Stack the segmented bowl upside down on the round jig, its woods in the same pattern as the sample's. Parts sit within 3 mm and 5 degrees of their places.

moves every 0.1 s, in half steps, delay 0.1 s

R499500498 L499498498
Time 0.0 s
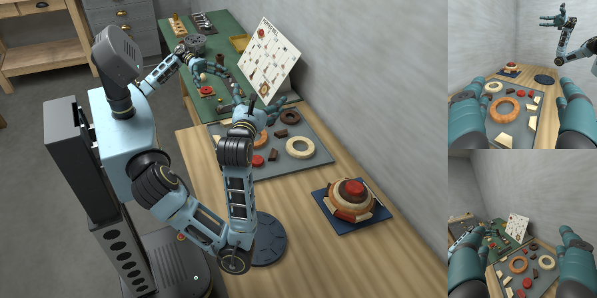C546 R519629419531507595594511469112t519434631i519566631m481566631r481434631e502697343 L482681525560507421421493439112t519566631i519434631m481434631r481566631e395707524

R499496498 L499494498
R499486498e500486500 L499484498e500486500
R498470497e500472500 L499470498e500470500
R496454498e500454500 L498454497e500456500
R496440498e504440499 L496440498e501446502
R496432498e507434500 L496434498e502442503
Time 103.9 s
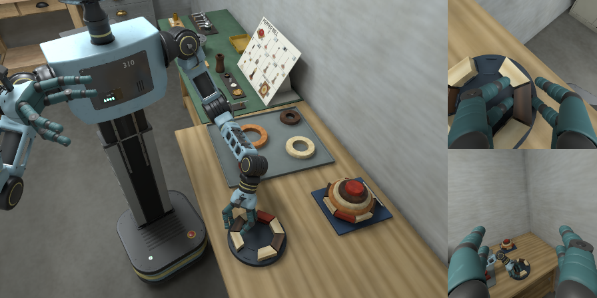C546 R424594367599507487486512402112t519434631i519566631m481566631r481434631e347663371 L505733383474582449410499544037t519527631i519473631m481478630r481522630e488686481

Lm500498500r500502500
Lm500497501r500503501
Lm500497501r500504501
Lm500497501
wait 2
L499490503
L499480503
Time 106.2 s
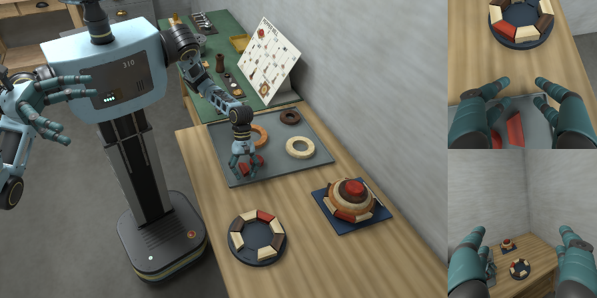C546 R424594368599507487486511402112t519434631i519566631m481566631r481434631e347663371 L514726438509585449402499482038t519527631i519473631m481473631r481527631e462680528

L511510560504476499500
L506506534
L504504517502492499500
hold
hold
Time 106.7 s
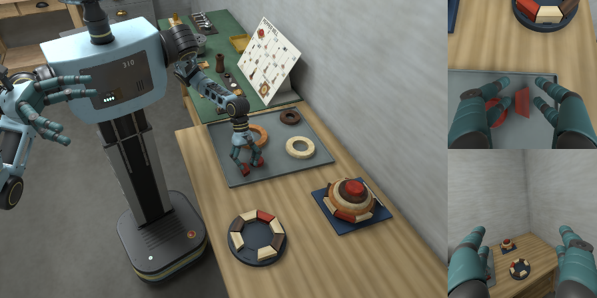C546 R424594368599507487486512402112t519434631i519566631m481566631r481434631e347663371 L516727447515586452405500469038t519527631i519473631m481473631r481527631e457678531

L498500501500500500500
hold
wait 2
L495508503503500491500
L492518506507500481500
L489524505508500473500
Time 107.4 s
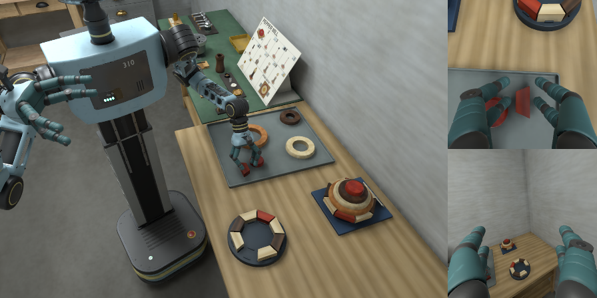C546 R424594368599507487486512402112t519434631i519566631m481566631r481434631e347663371 L516729448520586454405504468038t519527631i519473631m481473631r481527631e455678531

L487526506508502473500
L491530504506502479500
L493532504
L498530504502500496500
L499524503t500495500i500505500m500505500r500496500
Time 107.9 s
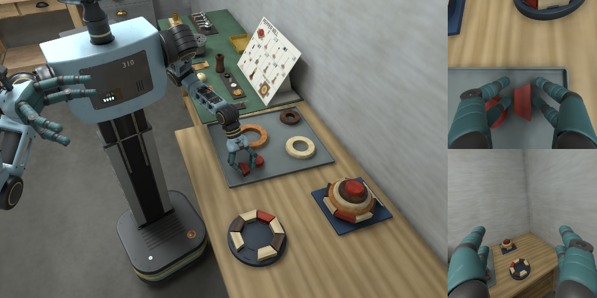C546 R424594368599507487486512402112t519434631i519566631m481566631r481434631e347663371 L515735448530585457406518470038t519527631i519473631m481473631r481527631e450678530

hold
L501508502t500495500i500505500r500496500
Lt500499500i500501500m500501500r500499500
Lt500492498i500511497m500511497r500489498
Lt500485494i500523491m500523491r500477492
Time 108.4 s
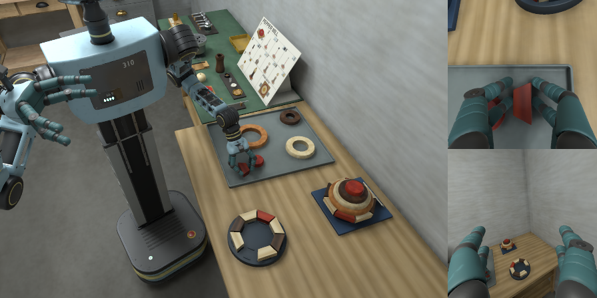C546 R424594368599507487486512402112t519434631i519566631m481566631r481434631e347663371 L515737448530585457406518469027t519522631i519478631m481478631r481523631e450678530

L499498503t500480491i500530486m500531486r500469486
L499492503t500506502i500493503m500500501r500499501
L499484503
L499472503
L499464503
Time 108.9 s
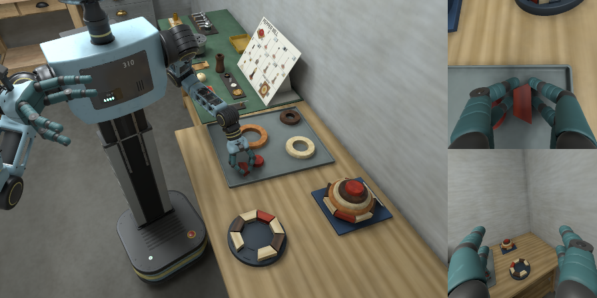C546 R424594368599507487486512402112t519434631i519566631m481566631r481434631e347663371 L515735449530585457406518469020t519519631i519483631m481478632r481522632e450678530

L500464500m500502500r500497500
L500470500r500497499
Lm500503499r500496499
L499490503m500504499
L499496503r500496498
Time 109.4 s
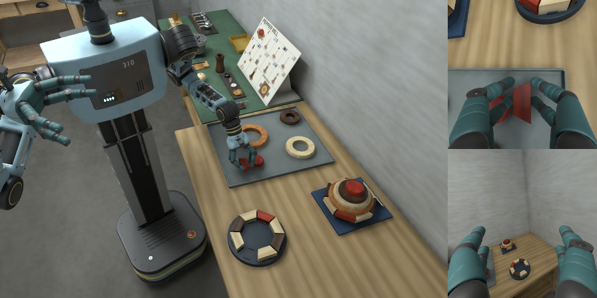C546 R424594368599507487486512402112t519434631i519566631m481566631r481434631e347663371 L515729448530585457406518469024t519520631i519480631m481478632r481522632e450677531

Lm500504499
Lm500505499
hold
Lr500496499
L503494493500498500500m500505498r500495499
L508486480498492501500
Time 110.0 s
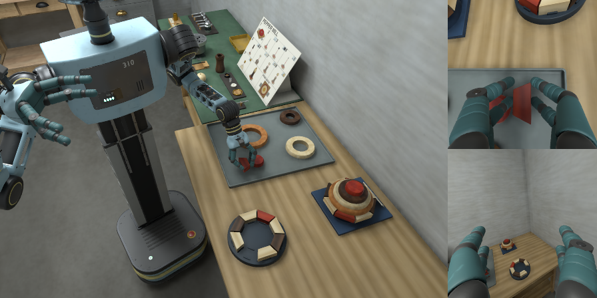C546 R424594368599507487486512402112t519434631i519566631m481566631r481434631e347663371 L515729448530585457407518469024t519520631i519480631m481478632r481522631e450677530

L517476457498484504500m500506498
L525468430496478505500r500494499
L531468402497472507500e537560393
L535472376496466508500e544562365
L534480360496464508500r500493498e544552346
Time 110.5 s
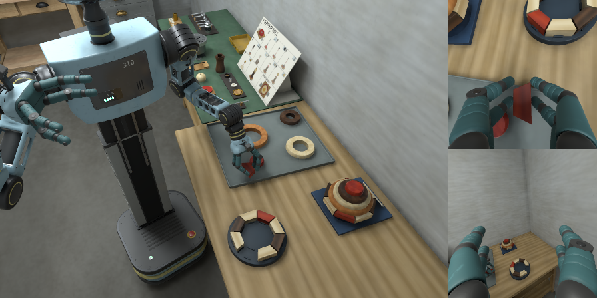C546 R424594368599507487486511402112t519434631i519566631m481566631r481434631e347663371 L520725436533586460411514457024t519520631i519480631m481479631r481522631e453685520

L529488349494464509500e538538337
L519492345493464507500m500506499e531520337
L509494345493464507500r500493498e524504342
L499496344494466506500m500507498
L491498342492466506500m500507498r500492498
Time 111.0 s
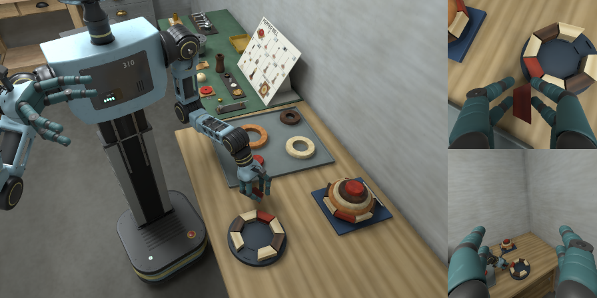C546 R424594368599507487486512402112t519434631i519566631m481566631r481434631e347663371 L525723405537587467425507435024t519520631i519480631m481479631r481521631e461692488

L481500342492466506500e522466367
L471504344492464506500m500507498e537456379
L467506356492464506500e543450392
L467510375491464504500m500508498e529446399
L468510401491470504500r500491498e518448416
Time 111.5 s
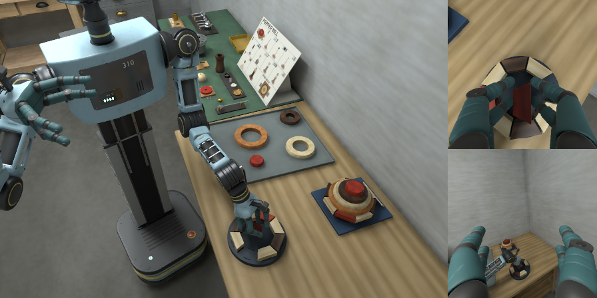C546 R424594367599507486486512402112t519434631i519566631m481566631r481434631e347663371 L521724371542587474446501416024t519520631i519480631m481479631r481521631e468683456

L472508430492476503500e517458438
L480506456492484503500e518470462
Lr500491497
L497502495
Lm500509498
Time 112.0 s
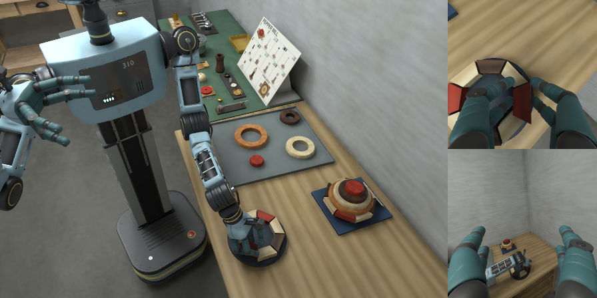C546 R424594367599507487486512402112t519434631i519566631m481566631r481434631e347663371 L517725360544586475456497410024t519520631i519480631m481479631r481521631e470677448

Lr500491497
hold
hold
Lm500510497
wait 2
Lm500510497r500490497
L501500502
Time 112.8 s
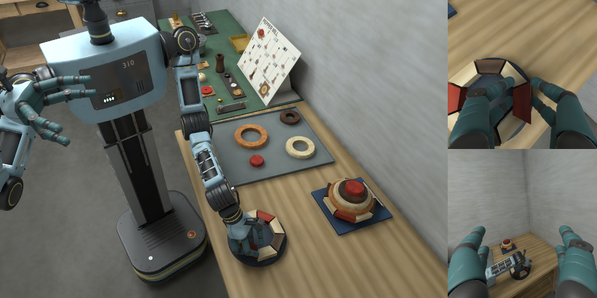C546 R424594367599507487486512402112t519434631i519566631m481566631r481434631e347663371 L517725360544586475456496410024t519520631i519480631m481479631r481521631e470677448

L501512502502500499500
L501526502503500498500m500511497
L501534502
L499532503
L499524503
L499516503499500498500m500511496
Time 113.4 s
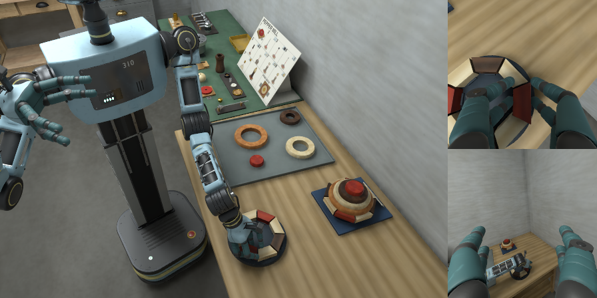C546 R424594367599507487486512402112t519434631i519566631m481566631r481434631e347663371 L517730360545586477456498410024t519520631i519480631m481479631r481521631e471676447

L502510506502500499500r500489497
L504506509505500497500
L502506506516500492500
L499508498526500488500
L497504495526500488500m500511497
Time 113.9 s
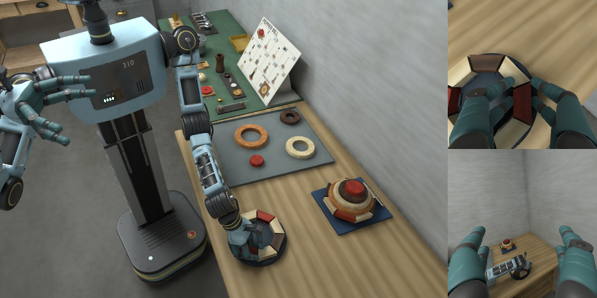C546 R424594368599507487486512402112t519434631i519566631m481566631r481434631e347663371 L517733361547586481456504410024t519520631i519480631m481480631r481521631e471673444

L498502497t500505500i500495500m500506498r500493497
Lt500507500i500493500m500503498r500496497
Lm500502498r500497497
Lm500501498r500499498
Lm500501499r500499499
